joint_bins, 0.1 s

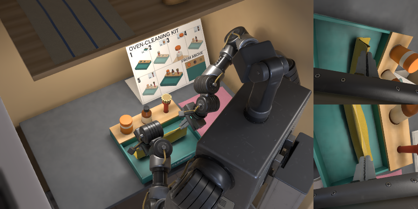R joints 61 44 -106 127 -47 -61 80, 391 -209 919, 43 14 -89, 86 -36 36, 2. L joints 18 -1 -53 98 29 -92 92, 472 -15 916, 35 -11 -93, 86 -36 36, 2. Torso joints 900. Base. Camera -112 699 2306, 37 -52 -77, -81 -59 1

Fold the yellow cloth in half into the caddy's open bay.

121 127 128 127 138 122 119 0 124 131 125 131 129 131 130 0 128 128 128 128
